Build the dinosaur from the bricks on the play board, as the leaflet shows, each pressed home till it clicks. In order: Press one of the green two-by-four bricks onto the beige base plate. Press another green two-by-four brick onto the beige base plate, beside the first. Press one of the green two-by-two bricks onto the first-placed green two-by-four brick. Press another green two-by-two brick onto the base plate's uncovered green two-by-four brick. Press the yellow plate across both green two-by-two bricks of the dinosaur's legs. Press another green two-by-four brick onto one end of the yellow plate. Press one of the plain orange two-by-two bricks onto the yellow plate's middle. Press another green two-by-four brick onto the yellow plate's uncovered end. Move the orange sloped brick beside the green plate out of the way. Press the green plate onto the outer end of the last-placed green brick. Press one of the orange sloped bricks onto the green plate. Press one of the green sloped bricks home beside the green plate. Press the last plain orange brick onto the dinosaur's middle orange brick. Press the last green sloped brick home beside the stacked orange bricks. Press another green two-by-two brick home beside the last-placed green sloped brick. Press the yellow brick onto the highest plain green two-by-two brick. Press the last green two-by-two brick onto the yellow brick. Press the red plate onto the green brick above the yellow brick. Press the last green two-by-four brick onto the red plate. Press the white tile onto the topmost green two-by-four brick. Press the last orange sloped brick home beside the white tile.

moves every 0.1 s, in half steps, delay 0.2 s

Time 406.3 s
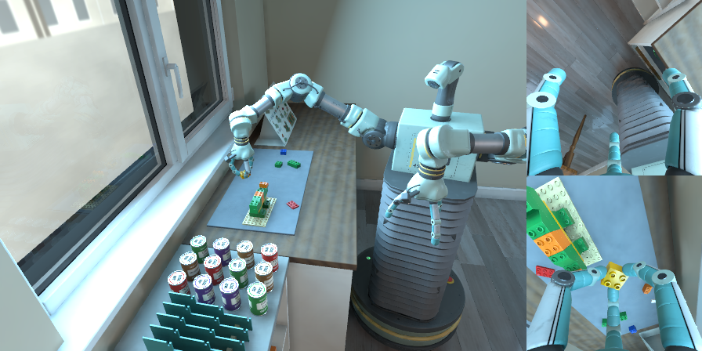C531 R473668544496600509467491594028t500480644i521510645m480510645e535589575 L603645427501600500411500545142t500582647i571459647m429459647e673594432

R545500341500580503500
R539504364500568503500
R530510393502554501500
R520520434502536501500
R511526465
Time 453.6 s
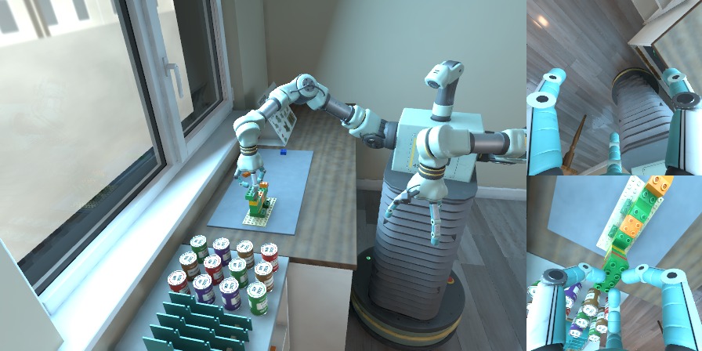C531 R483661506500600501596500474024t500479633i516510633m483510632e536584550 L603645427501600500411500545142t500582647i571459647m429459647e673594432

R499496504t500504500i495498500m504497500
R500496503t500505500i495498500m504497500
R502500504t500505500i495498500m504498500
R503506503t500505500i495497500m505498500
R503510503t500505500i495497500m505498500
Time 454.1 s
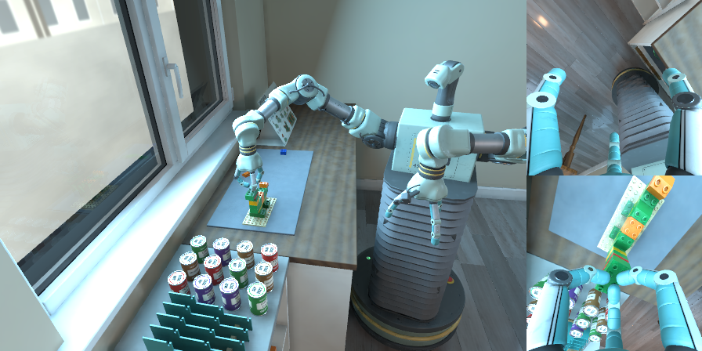C531 R482661507500600501596501473010t500485633i510506633m489506633e535584550 L603645427501600500411500545142t500582647i571459647m429459647e673594432

R503514503t500505500m504497500
R504514501t500505499m504498499
R504516501t500502498i496498497m504498497
R504520501t500504497i493496495m506496496
R503522503
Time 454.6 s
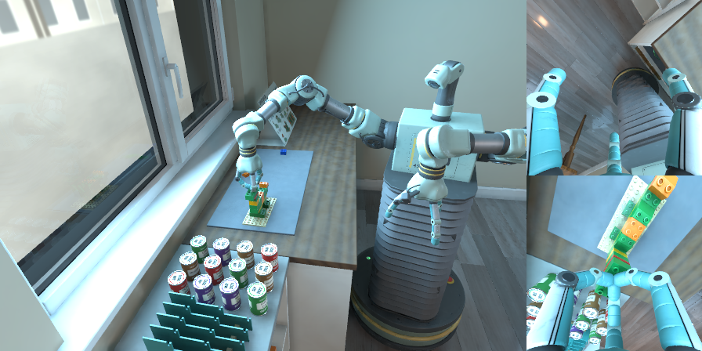C531 R482663507499600501596501474000t500492633i506504634m493504634e535585550 L603645427501600500411500545142t500582647i571459647m429459647e673594432

R503522503
hold
hold
hold
hold
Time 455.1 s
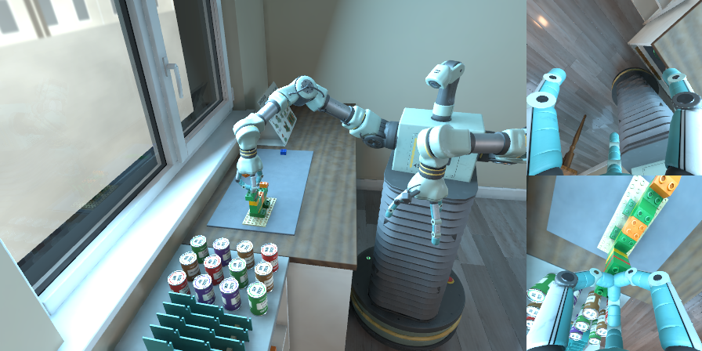C531 R482664506499600500596501474000t500492632i506503633m494503632e534585550 L603645427500600500411500545142t500582647i571459647m429459647e673594432

R502506504
R502498504
R503486503
R503474505500498500500
R504464521500486500500
R502456545500470500500i493496495m506497496
R499462587500442500500t500505497i492496494m507496495
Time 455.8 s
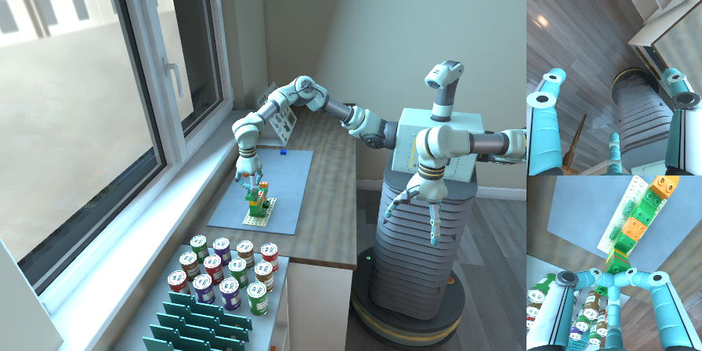C531 R481663507500600501597500474000t500492633i506503634m494503633e535585550 L602645427501600500411500545142t500582647i571459647m429459647e673594432

R496474628500414500500
R492486661500392500500t500499498i498499496m502499496
R490494680500378500500t500489500i509505499m491505499
R490498686500372500500t500484502i516510500m485509500
R491500689500368500500t500485501i515509501m485509501
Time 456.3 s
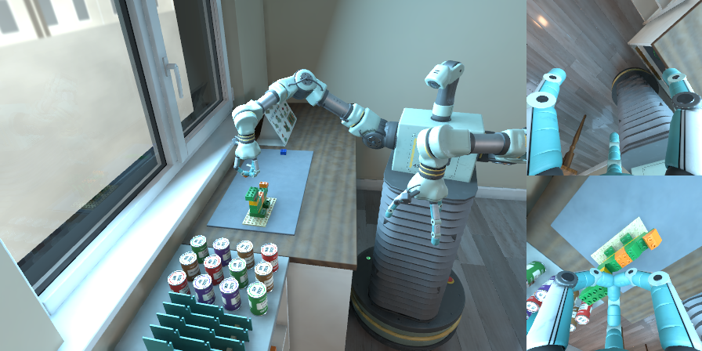C531 R480657526499600500598501518000t500491632i506503633m493503632e537583565 L603645427501600500411500545142t500582647i571459647m429459647e673594432

R492500690503368500500
R492500690503368500500
R491498689503368500500
R491498689503370500500
R492498684502374501500
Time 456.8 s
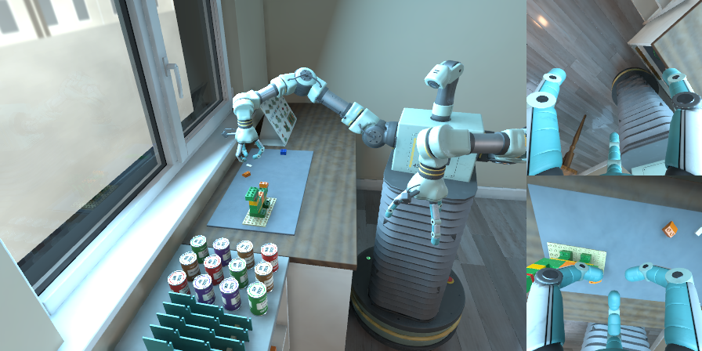C531 R477658561499600499552501585035t500474633i522513633m478513633e541588589 L603645427501600500411500545142t500582647i571459647m429459647e673594432

R491502681502376501500
R498522679502376501500
R505548680503372500500
R510586671503378500500
R509620657503388500500
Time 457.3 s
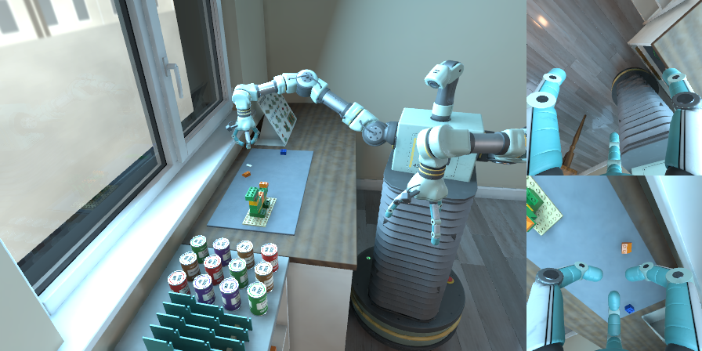C531 R475659595500600499474501597036t500474633i522513633m477513633e545593602 L603645427501600500411500545142t500582647i571459647m429459647e673594432

R505642620501412498500
R502648579502440501500
R497624542502466501500
R492588519
R488554511e480566502
